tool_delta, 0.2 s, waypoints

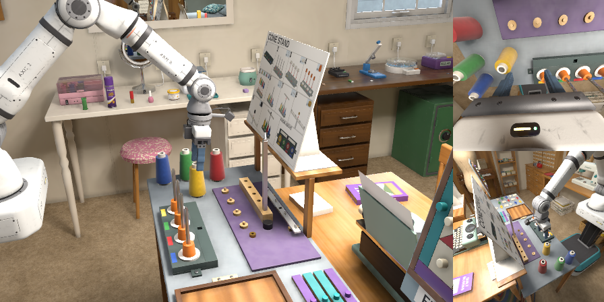R -103 526 1174, -10 99 -3, 25 -1 -97, 66. Camera 671, -1 39 92, 100 3 0

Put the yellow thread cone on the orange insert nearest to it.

R504456500501508500500
